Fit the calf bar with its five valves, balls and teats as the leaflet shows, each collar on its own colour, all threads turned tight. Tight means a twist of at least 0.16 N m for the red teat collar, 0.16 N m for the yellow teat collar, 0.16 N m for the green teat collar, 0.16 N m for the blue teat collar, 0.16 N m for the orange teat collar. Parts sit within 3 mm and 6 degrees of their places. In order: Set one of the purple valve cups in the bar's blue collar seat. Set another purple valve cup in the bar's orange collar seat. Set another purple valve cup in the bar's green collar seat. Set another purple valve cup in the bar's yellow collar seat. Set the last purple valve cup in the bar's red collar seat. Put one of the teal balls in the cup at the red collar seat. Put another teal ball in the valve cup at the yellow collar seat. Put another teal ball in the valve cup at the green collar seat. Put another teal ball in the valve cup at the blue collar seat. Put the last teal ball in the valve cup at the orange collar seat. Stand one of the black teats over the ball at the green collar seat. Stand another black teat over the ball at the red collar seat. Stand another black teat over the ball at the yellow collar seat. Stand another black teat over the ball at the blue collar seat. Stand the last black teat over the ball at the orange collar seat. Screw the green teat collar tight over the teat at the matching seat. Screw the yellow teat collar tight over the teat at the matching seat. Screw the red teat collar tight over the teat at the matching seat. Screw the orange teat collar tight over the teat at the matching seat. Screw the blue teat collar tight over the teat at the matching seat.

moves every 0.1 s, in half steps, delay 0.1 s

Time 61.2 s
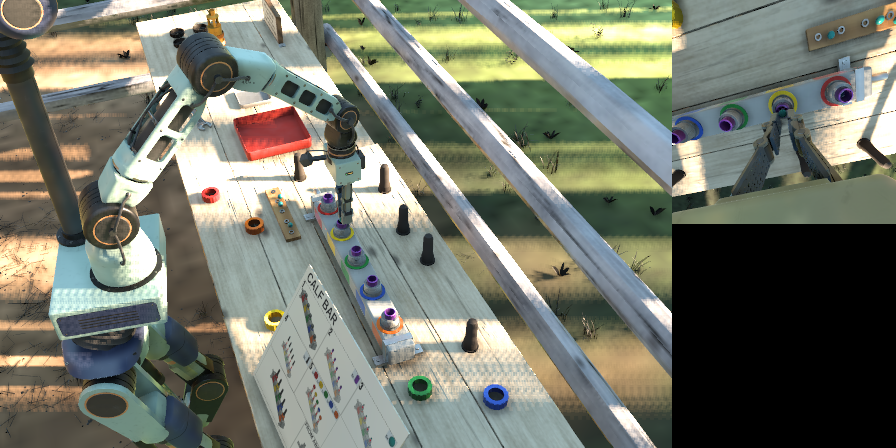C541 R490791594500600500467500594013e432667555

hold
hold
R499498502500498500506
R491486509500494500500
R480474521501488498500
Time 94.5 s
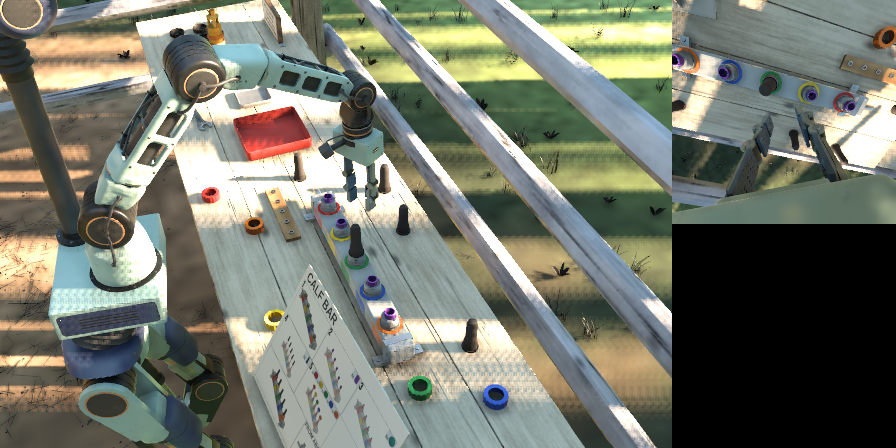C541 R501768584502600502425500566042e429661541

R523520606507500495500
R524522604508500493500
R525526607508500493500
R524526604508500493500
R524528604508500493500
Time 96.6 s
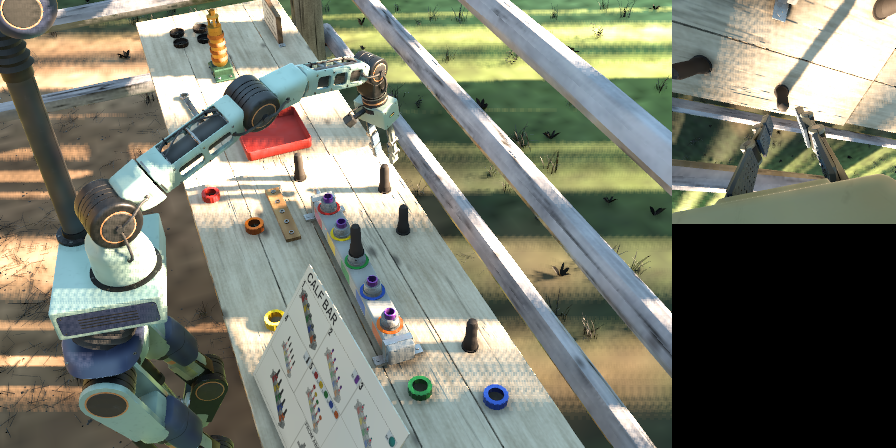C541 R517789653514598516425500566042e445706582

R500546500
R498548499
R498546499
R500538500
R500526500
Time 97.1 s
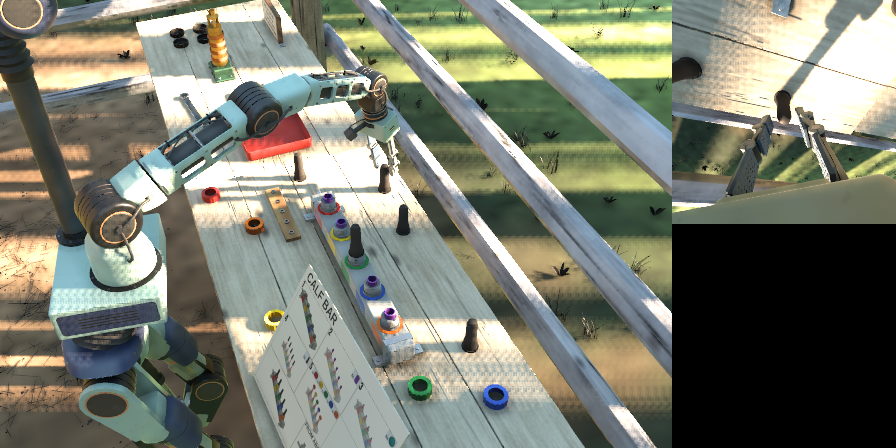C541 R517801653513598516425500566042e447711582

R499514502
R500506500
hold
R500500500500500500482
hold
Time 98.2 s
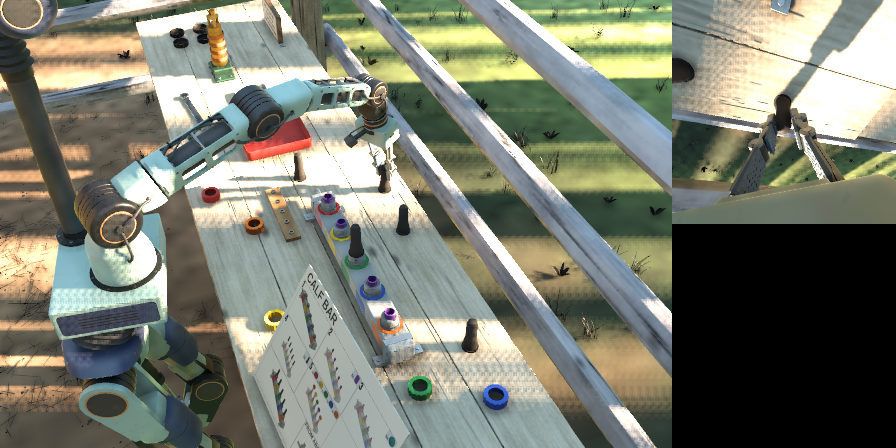C541 R517804653514598516425500566024e447712583

R467440468
R449434450e480388447
R438432440
R434434435
R431438436
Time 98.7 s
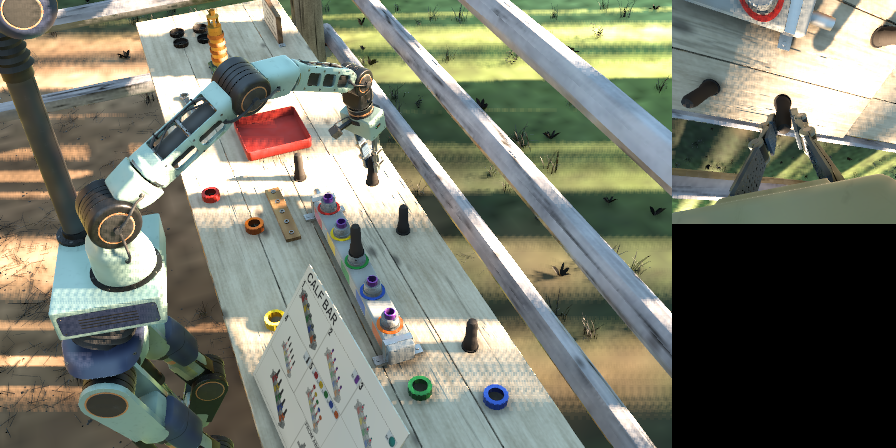C541 R507789643514598516425500566024e442687572

R431442436
R430446434
R430454434
R437472439
R446492448
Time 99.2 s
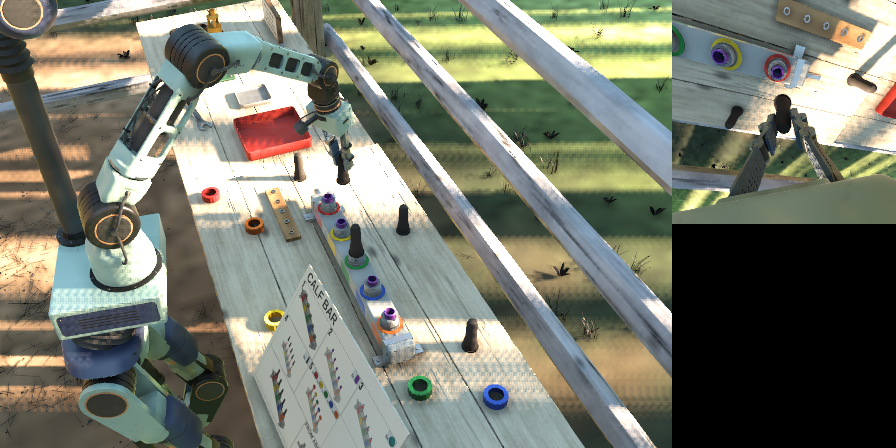C541 R486773623515598517425500566024e423660554

R467508468
R488516489
R498516499
hold
R500502500
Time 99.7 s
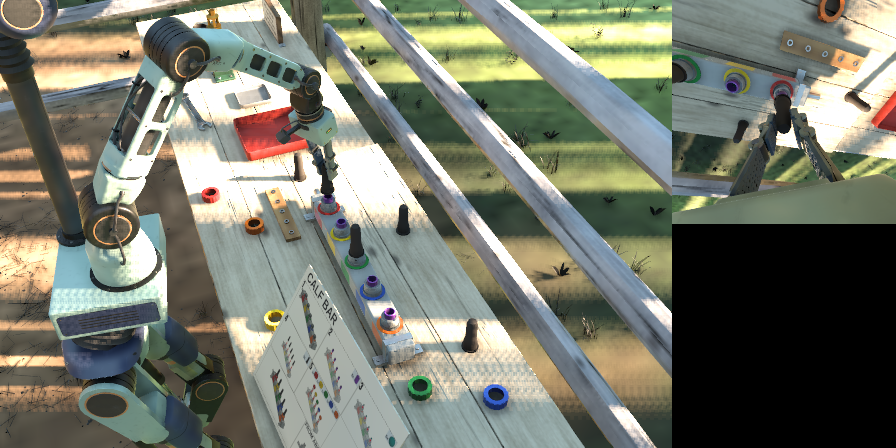C541 R480775618514598516425500566024e421658553

hold
hold
hold
R500508500
R500516500
R500520500
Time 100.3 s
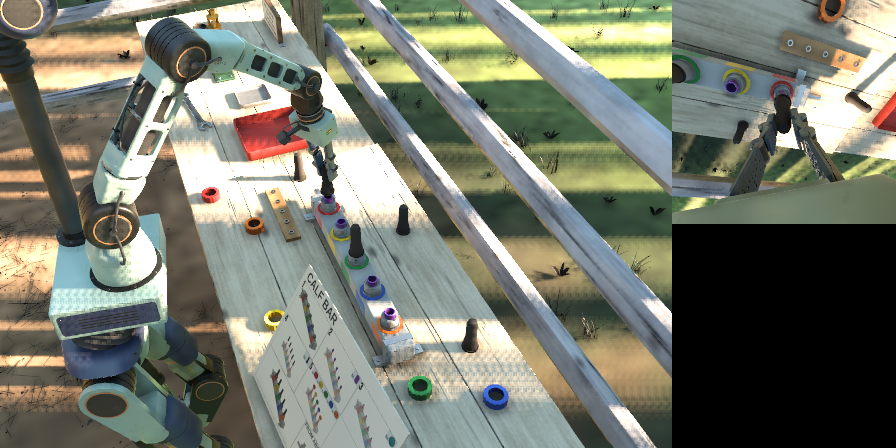C541 R480776618514598516425500566024e421659553

R500518500
R498516499
R500514500
R500514500
R500512500
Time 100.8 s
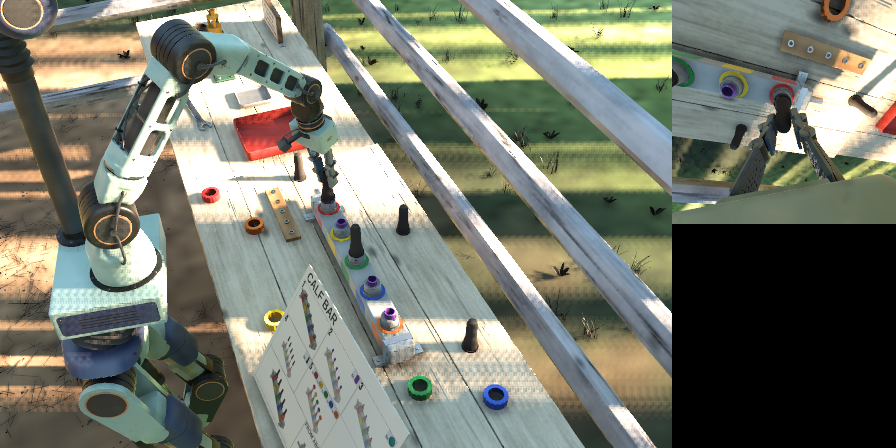C541 R480781618514598516425500566024e423660554

hold
hold
hold
R500500500500500500511
hold
hold
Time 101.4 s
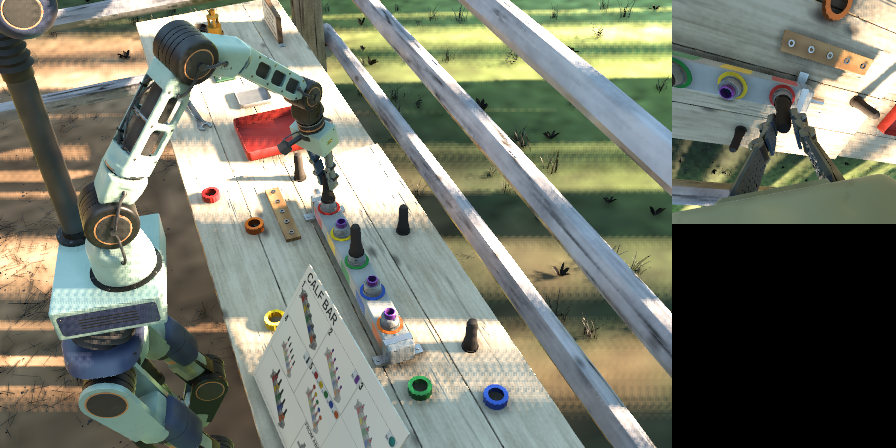C541 R480782618514598516425500566025e424661555

hold
R500488500
R500470500
R497450505500500500507
R494434517497500501500
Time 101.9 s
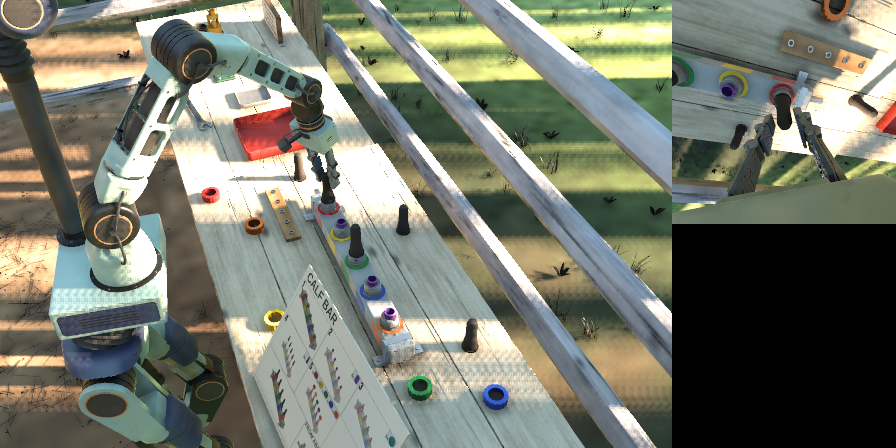C541 R480779618514598516425500566035e422660554

R484440541496500503500
R470464572495500506500
R463490591492500507500
R459506600490500506500
R459520596492500507500
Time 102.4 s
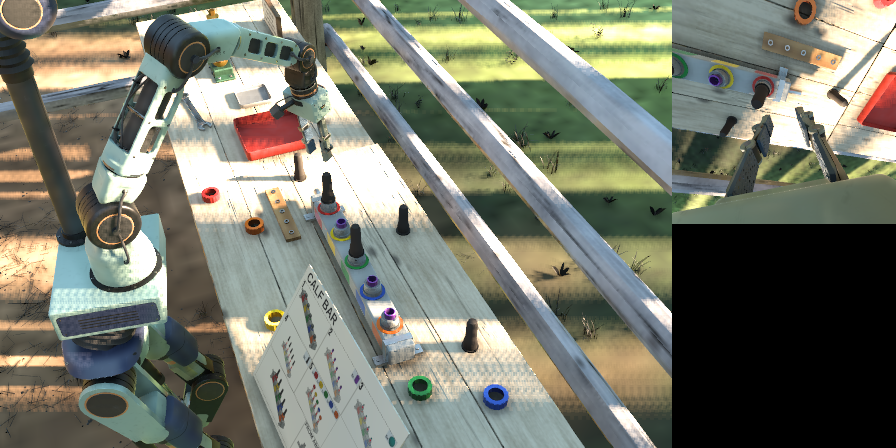C541 R474768632510599512425500566042e420660560

R460530592492500507500
R465540588492500507500
R466548586492500507500
R467554580495500506500
R471558571496500504500
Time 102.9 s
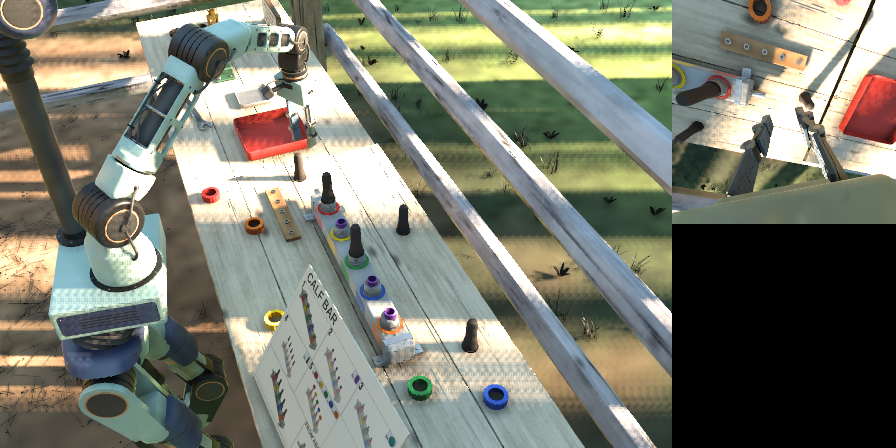C541 R462778660502600502425500566042e424680586

R478550552498500504500
R486538533
R495522515
R498510504
R499504502500500500500
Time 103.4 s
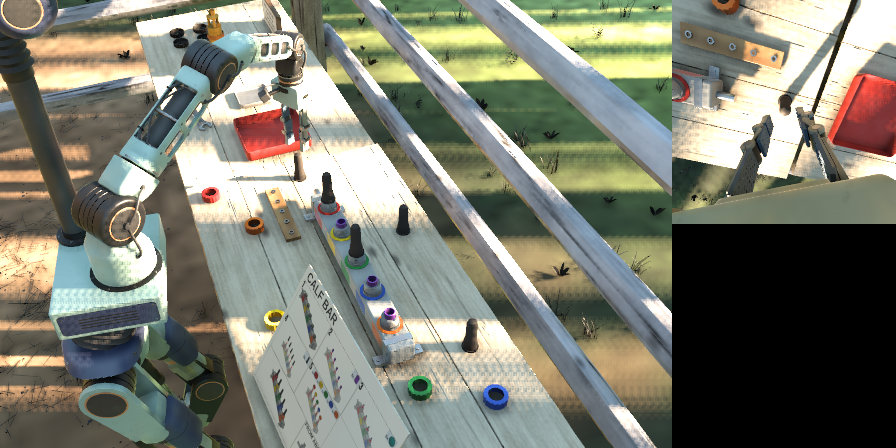C541 R458788670500600500425500566042e425690594

hold
hold
hold
R502516501
R501534503
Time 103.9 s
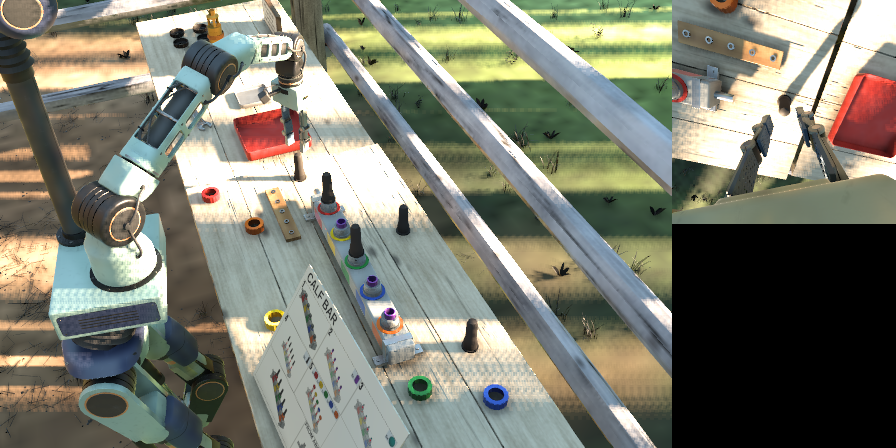C541 R458789670500600500425500566042e425690594

R501546503
R500546500
R500544500
R500538500
R500526500
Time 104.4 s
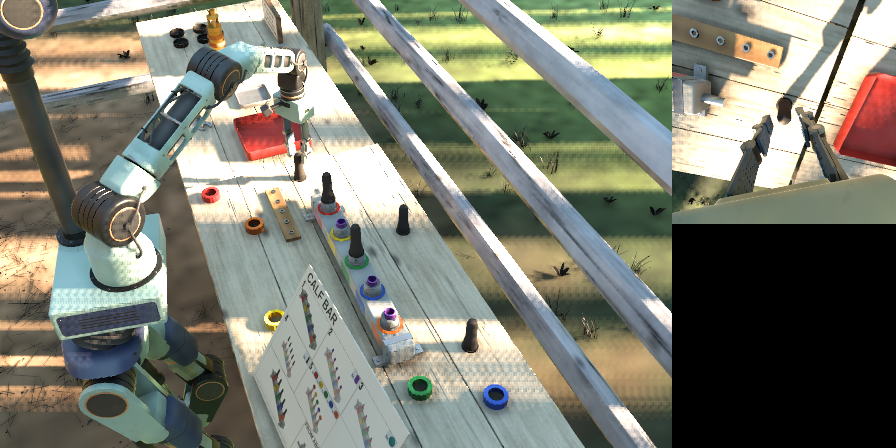C541 R458801670500600500425500566042e426697597

R500516500
R500506500
R500502500
R500500500500500500482
hold
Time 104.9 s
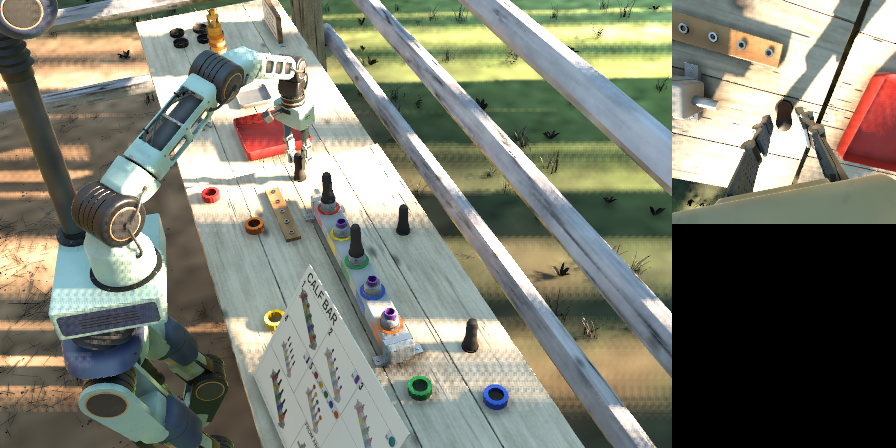C541 R458804670500600500425500566042e426698597

hold
hold
hold
hold
R495484488
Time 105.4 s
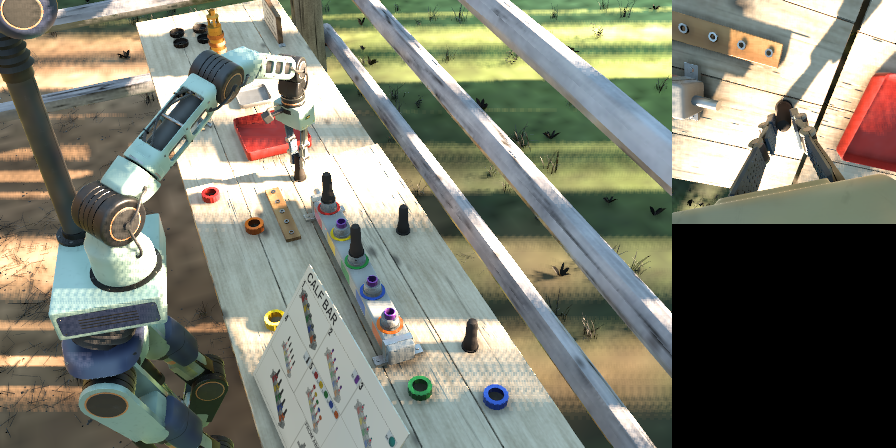C541 R458804670500600500425500566024e426698597

R489470472
R481460444e498430454
R474460418e496414437
R477460403500500500500
R486462399
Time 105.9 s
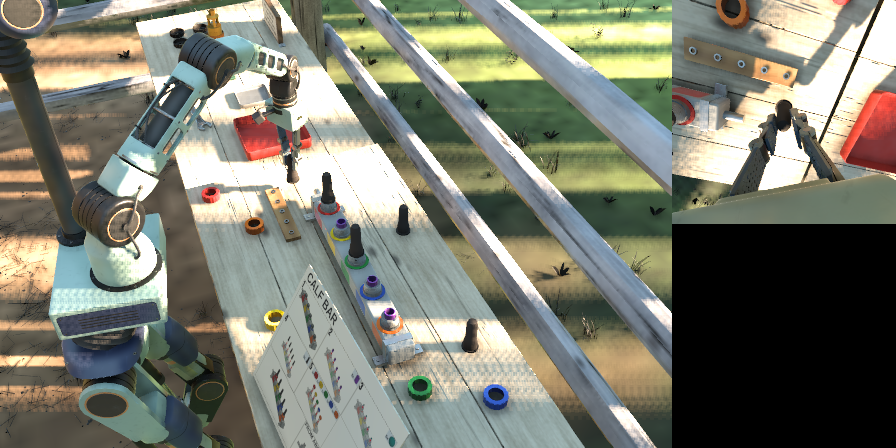C541 R453794653501600501425500566024e424678584

R498464398
R506464395
R517464399
R527466402
R539468405
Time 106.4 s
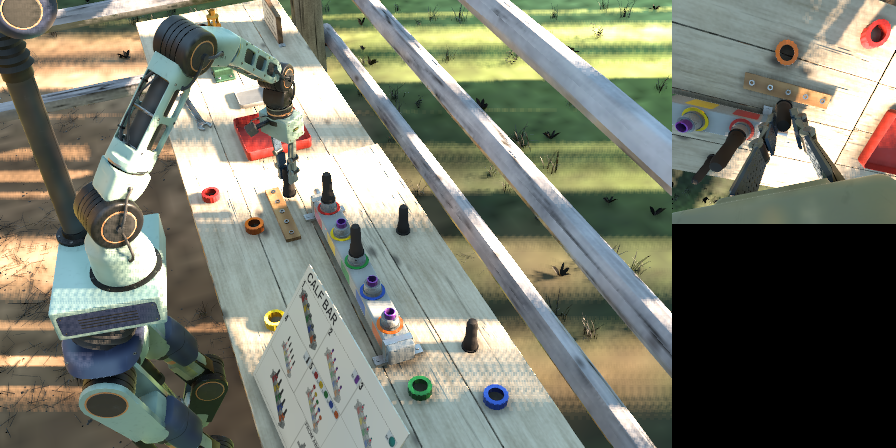C541 R455785628501600501425500566024e421664568

R550468409
R561468414
R568472422
R578474430
R581478438
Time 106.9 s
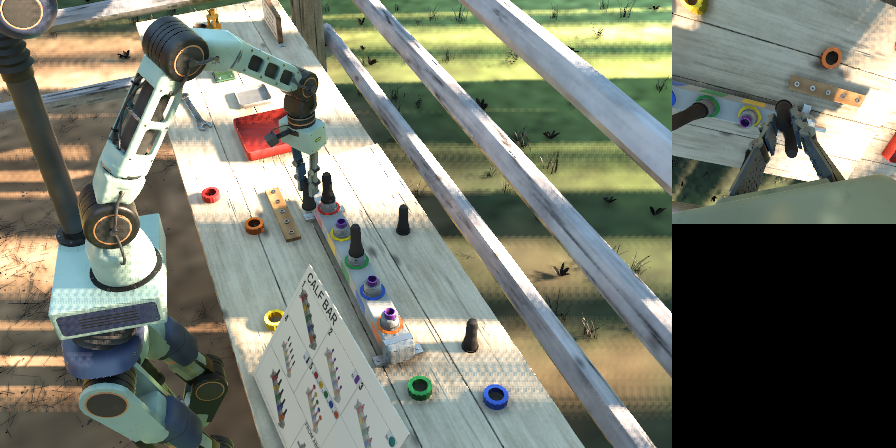C541 R471777605500600500425500566024e420658553

R577486449
R568494463
R547500477
R526504488
R510506498
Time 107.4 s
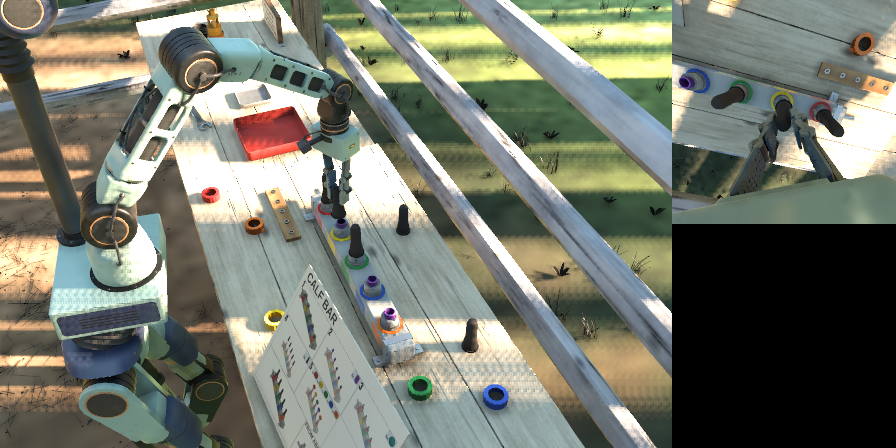C541 R488775594500600500425500566024e427661548

R502506501
hold
hold
hold
R501510498
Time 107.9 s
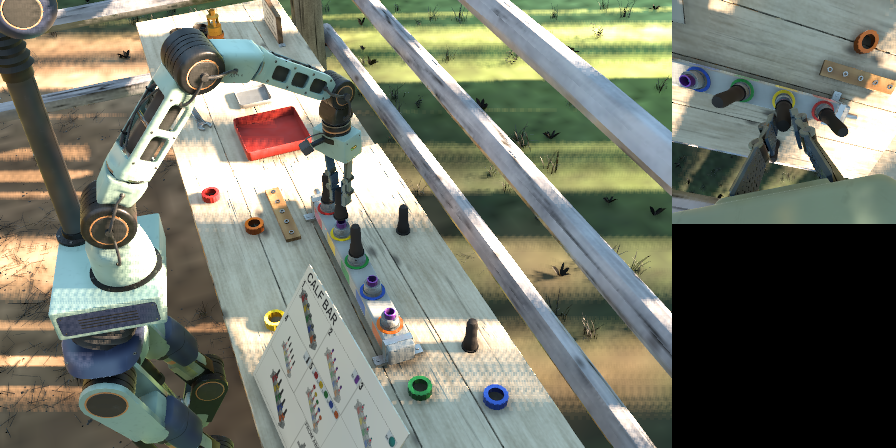C541 R488776594500600500425500566024e428662548

R503518499
R503520499
R500516500
R500516500
R500514500
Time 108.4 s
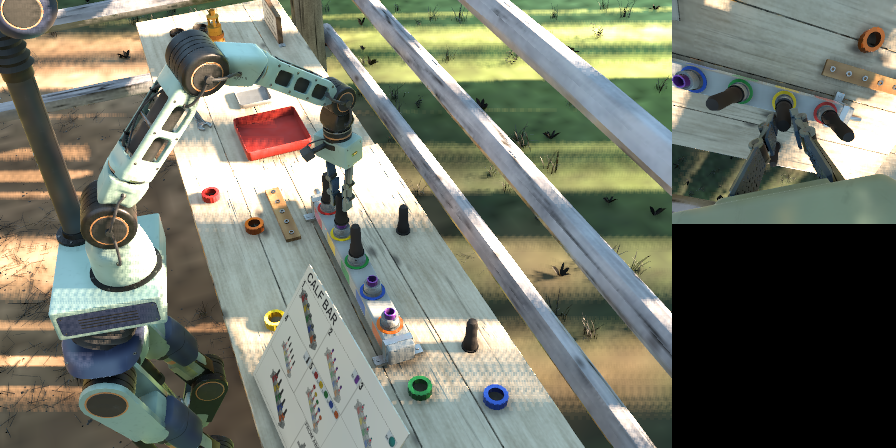C541 R489780593500600500425500566024e430663549

R500514500
R500510500
R500506500
hold
hold
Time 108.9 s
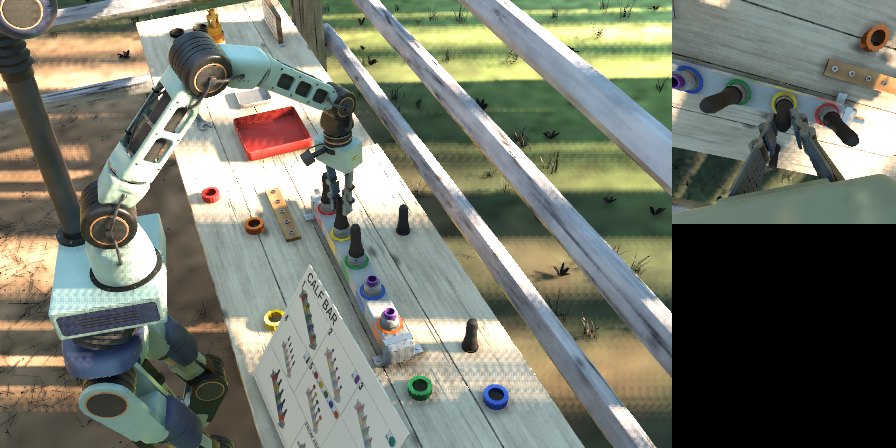C541 R489782593500600500425500566024e431664549

hold
R500500500500500500511
hold
hold
hold
R500490500
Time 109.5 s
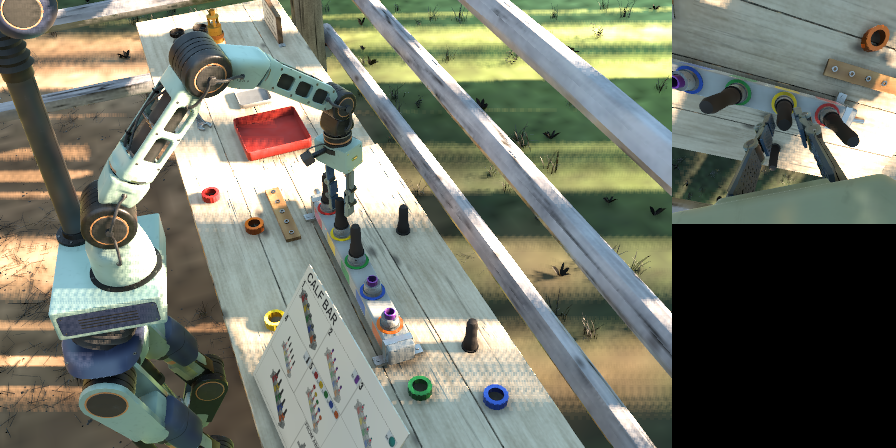C541 R489783593500600500425500566035e431664549

R500470500
R505448503500500500507
R515434505
R538442514
R568464530
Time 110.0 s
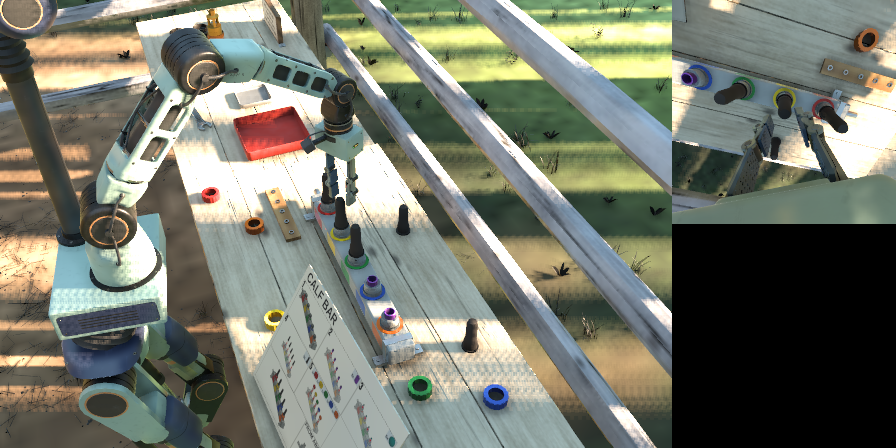C541 R490772594500600500425500566042e428661548

R588496540
R594522541
R588542538
R584556538
R575564533
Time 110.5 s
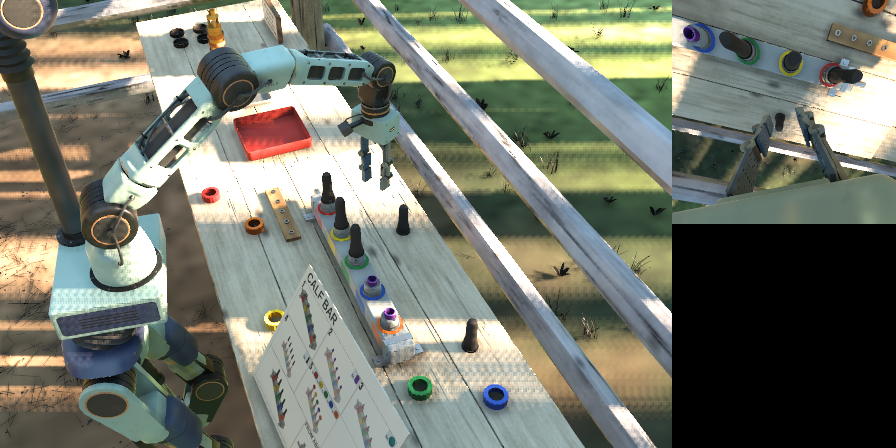C541 R514773604499600499425500566042e446683558

R564568528
R546560521
R528544512
R515526505
R505512503
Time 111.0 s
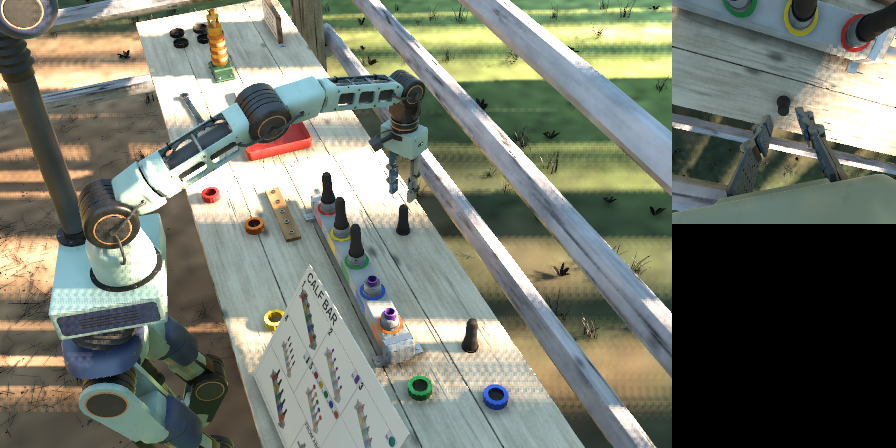C541 R527787610499600500425500566042e454702565

R501508503
hold
hold
hold
R501514498
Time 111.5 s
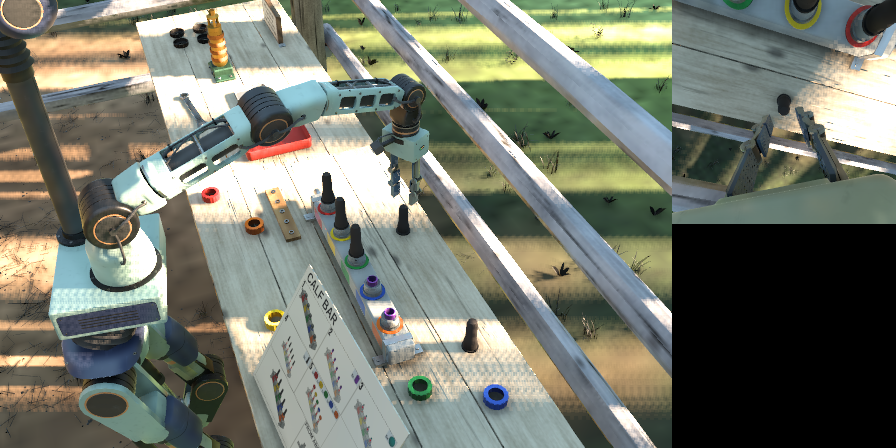C541 R527789610500600500425500566042e454702565

R501532498
R500546500
R502548501
R500544500
R500536500
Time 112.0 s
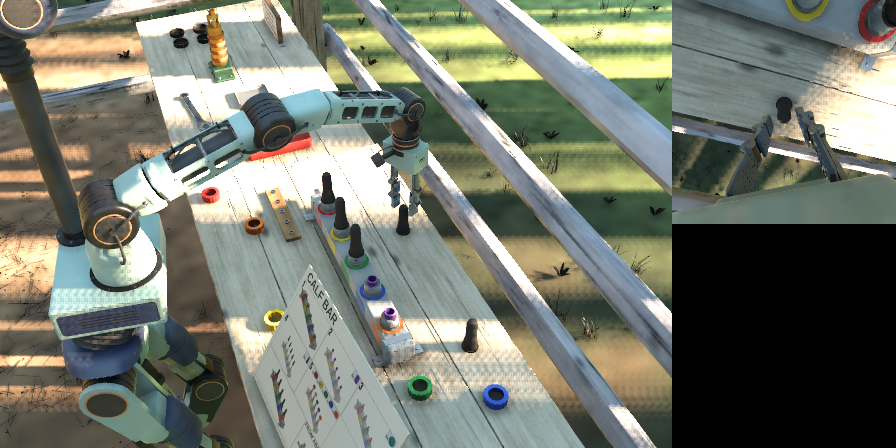C541 R527799610500600500425500566042e455706565

R500526500
R500514500
R500506500
hold
hold
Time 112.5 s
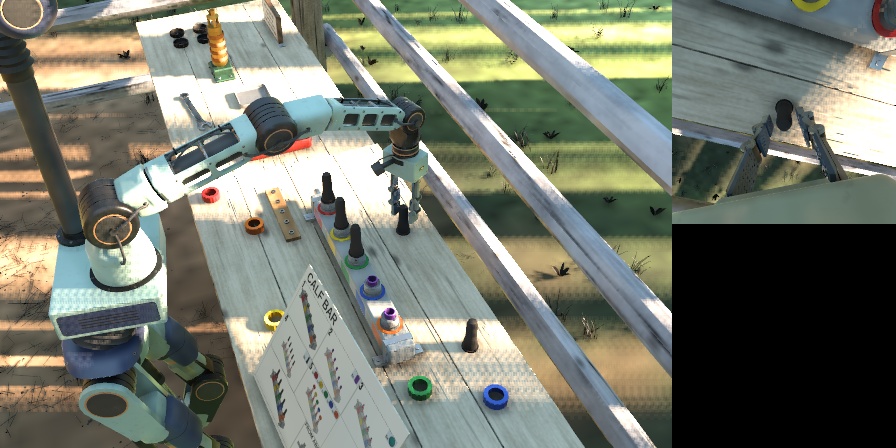C541 R527804610500600500425500566042e456709566

R500500500500500500481
hold
hold
hold
hold
hold
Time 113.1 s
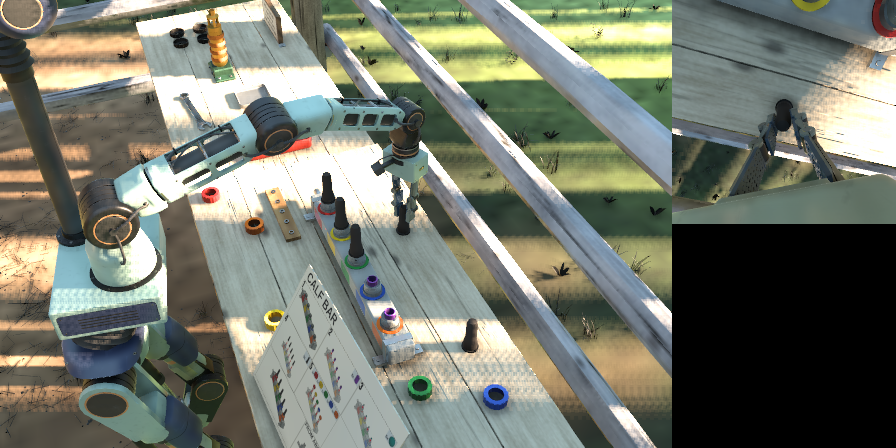C541 R527804610500600500425500566024e456709566

R498482495
R495464484
R488444462
R480438441
R477436426e481414436
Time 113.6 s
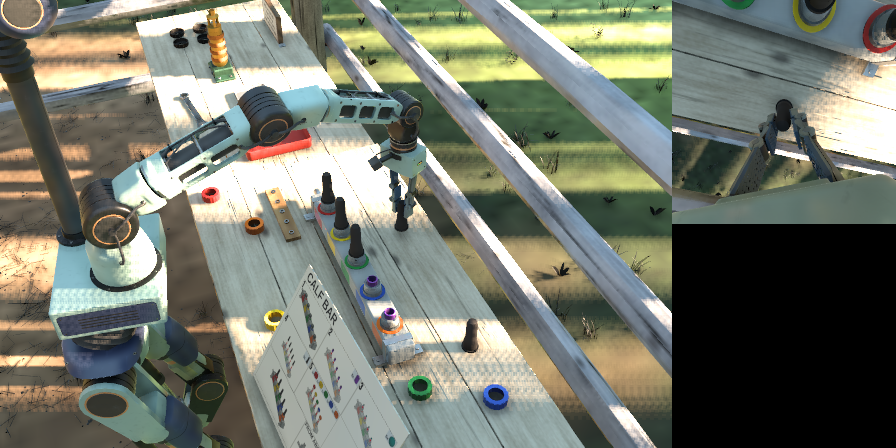C541 R525793602501600500425500566023e453696559

R473440419e475420434
R473446415e470426440
R472450414e465434444
R472456414
R470460409
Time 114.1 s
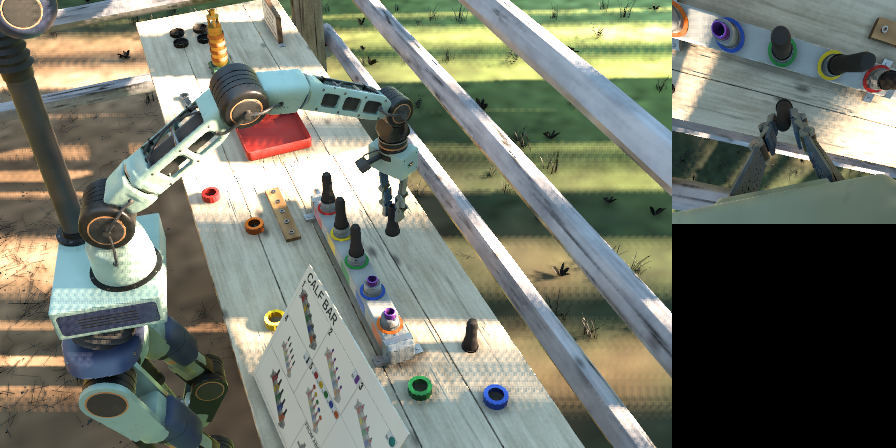C541 R517779579501600500425501566023e444676543

R470466409
R469472406
R470482404
R472488405
R474498418
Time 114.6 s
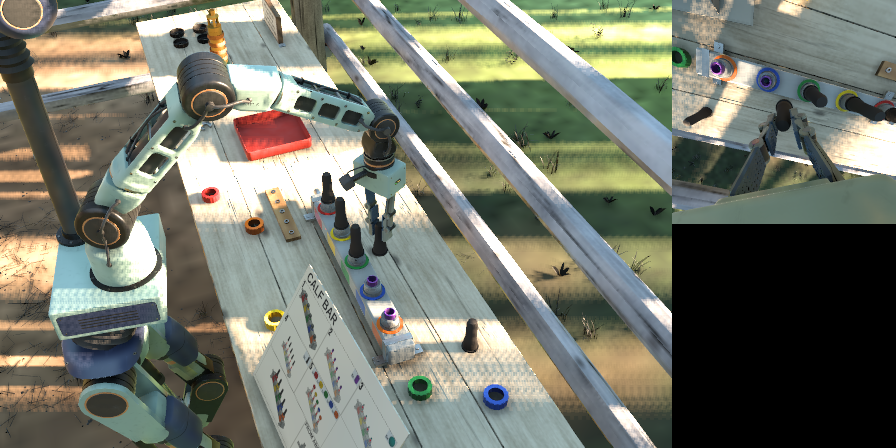C541 R510773556501600500425500566023e435666532

R479508436
R487512460
R494512481
R496508494
R498506499
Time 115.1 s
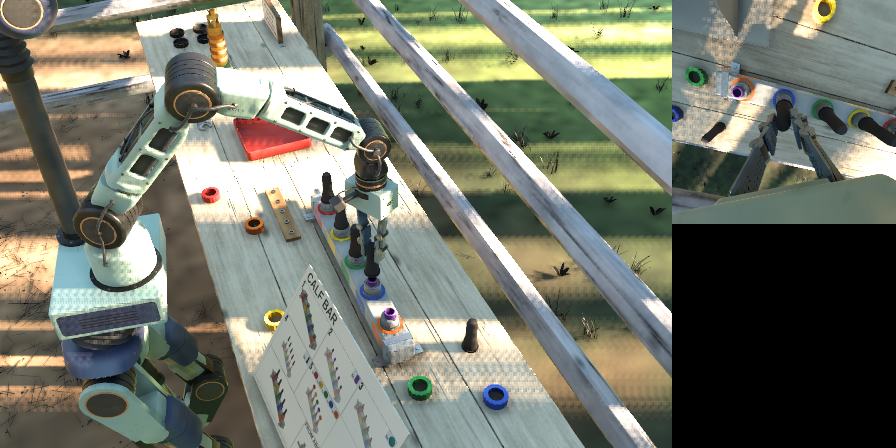C541 R506775544500600500425500566023e431662526

R500504500
hold
hold
hold
R502508501
R503516499
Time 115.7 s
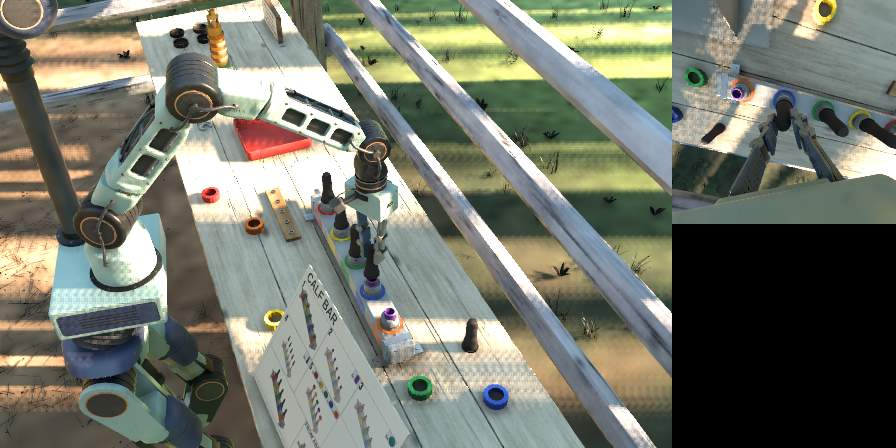C541 R505776544500600500425500566023e431662526

R503520499
R500518500
R500516500
R500514500
R500512500
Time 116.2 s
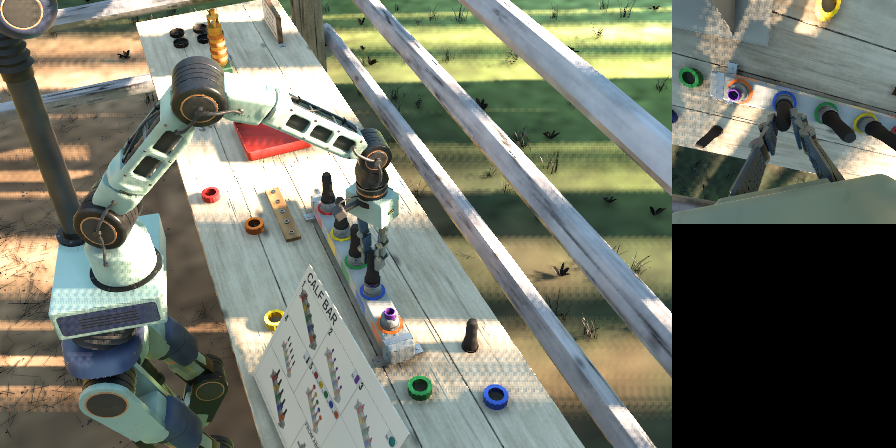C541 R506781543500600500425500566023e433664526

R500512500
hold
hold
hold
hold
R500500500500500500511
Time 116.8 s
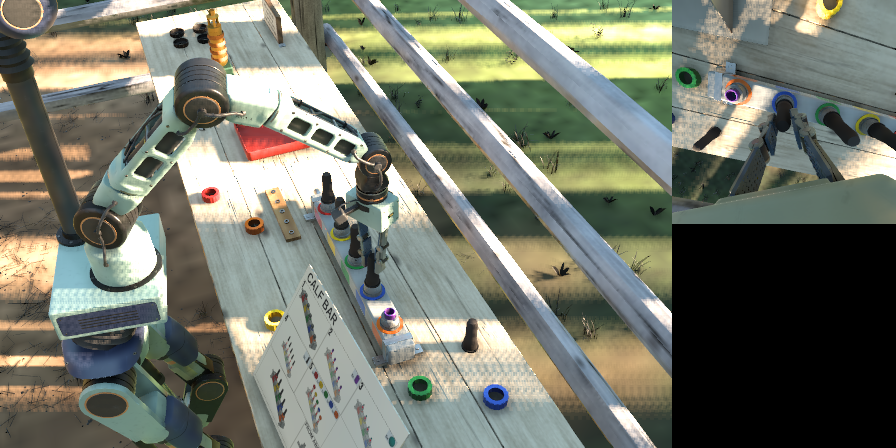C541 R506782543500600500425500566024e434665526

hold
hold
hold
R500488500
R500468500
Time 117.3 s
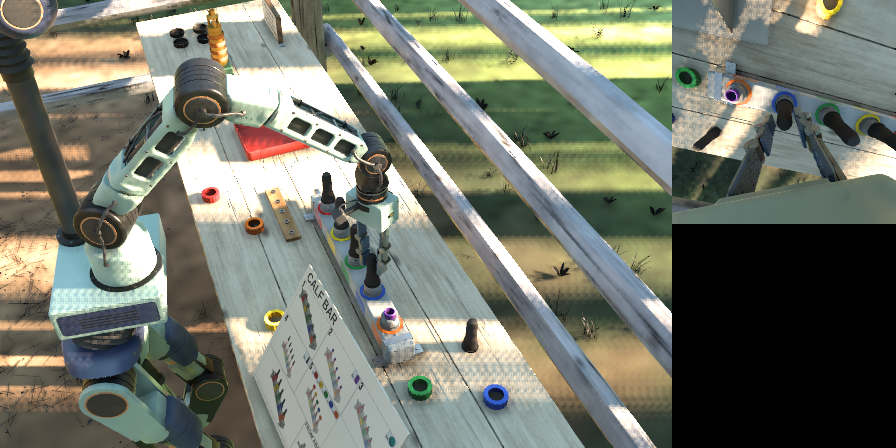C541 R506782543500600500425500566035e434665526

R506448496503502499507
R519434489503504499500
R542442474503508499500
R572464460504514496500
R589492448505518494500
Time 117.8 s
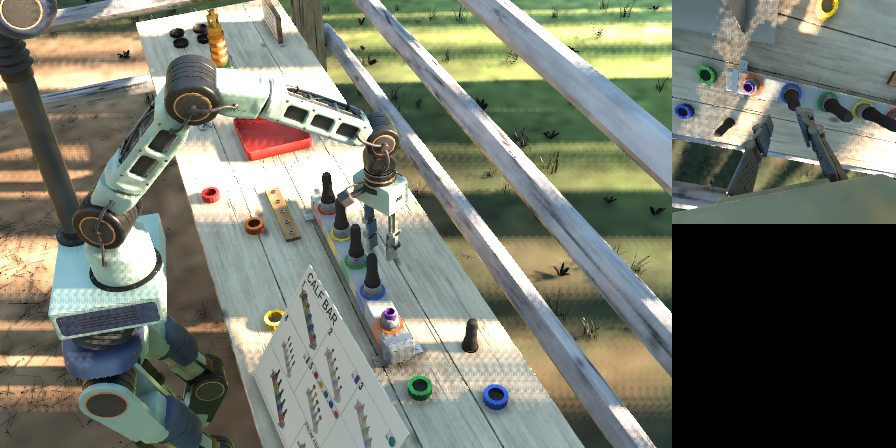C541 R512768540502600501428500569042e431663525

R593508444505520494500
R592520446505520494500
R591528448506522492500
R589540448505522489500
R586548449504520488500
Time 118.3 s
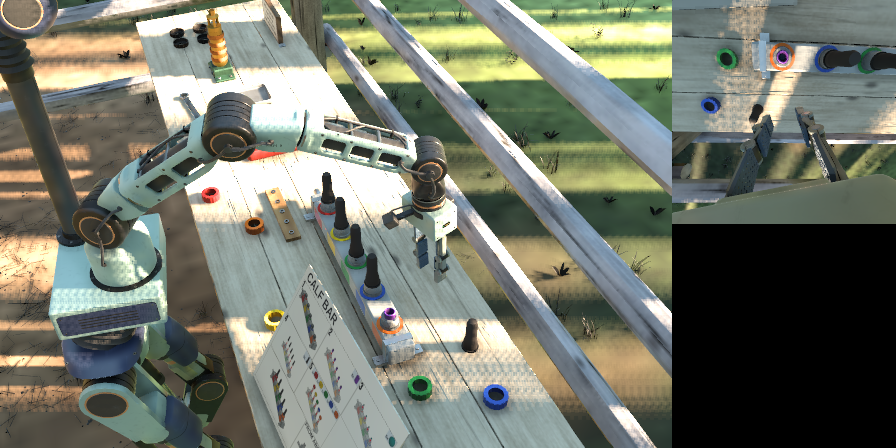C541 R540773523509599507444499583042e448682518

R580554453503518490500
R573560458504518493500
R556554468502514492500
R536540482
R518524491
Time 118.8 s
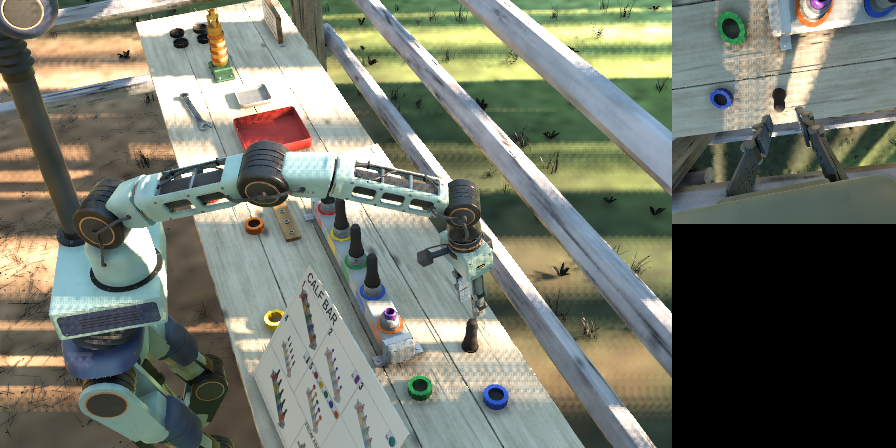C541 R555786514515599508456500590042e458701515

R508514497
R503506499
hold
R500500500
hold
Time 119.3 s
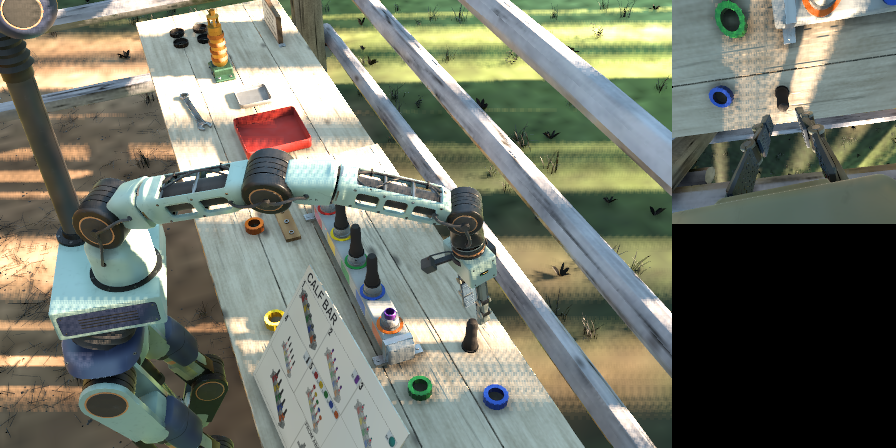C541 R557789513516598507456500590042e460705515

hold
R498516499
R498532499
R498544499
R500548500
R500546500
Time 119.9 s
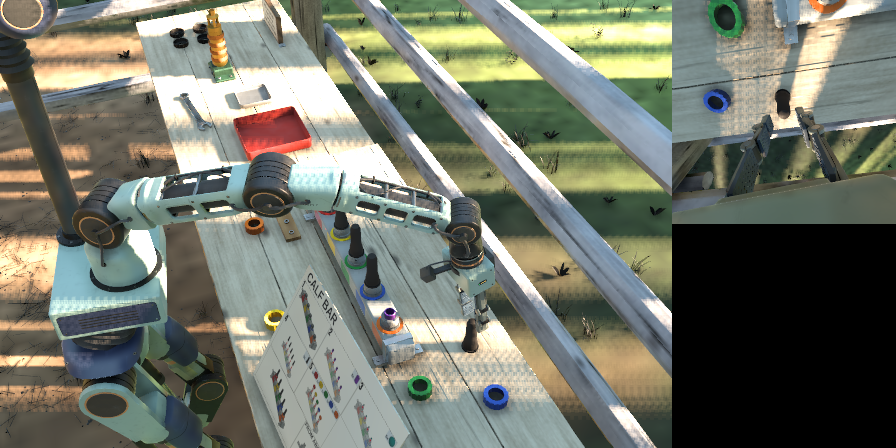C541 R557797513516598507456500590042e461708515

R500540500
R500524500
R500514500
R500506500
hold
